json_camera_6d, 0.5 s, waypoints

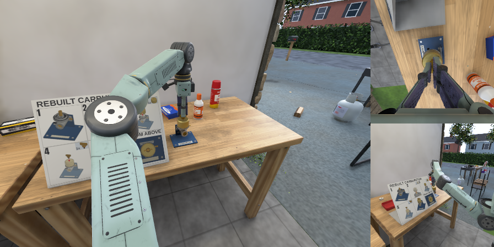R -10 -48 653, 0 85 52, -17 -51 84, 3. Base. Head -21 31. Camera 450, 0 -85 -52
{"arm": {"position": [-0.010, -0.048, 0.653], "rotation": [-0.986, 0.090, -0.144, -0.169, -0.513, 0.841], "gripper": 0.003}, "base": [0.000, 0.000, 0.000], "head": [-0.360, 0.548]}

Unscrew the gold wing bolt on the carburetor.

{"arm": {"position": [-0.010, -0.050, 0.652], "rotation": [-0.713, 0.367, -0.598, -0.701, -0.370, 0.609], "gripper": 0.000}, "base": [0.000, 0.000, 0.000], "head": [-0.360, 0.548]}
